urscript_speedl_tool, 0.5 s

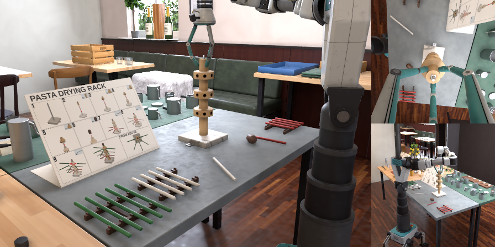R 69 153 1299, -1 100 0, -43 0 90, 32, tips 0 -21 199, 18 12 199, -20 12 200. Base. Camera 470, 0 29 96, 100 1 0

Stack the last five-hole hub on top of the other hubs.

speedl(in_tool([-0.001, -0.013, -0.061, 0.00, 0.00, 0.00]), a=5)
rq_move(182)
set_thumb([0.000, -0.022, 0.000])
set_index([0.021, 0.010, 0.001])
set_middle([-0.017, 0.010, 0.000])
set_base([0.000, 0.000, 0.000])
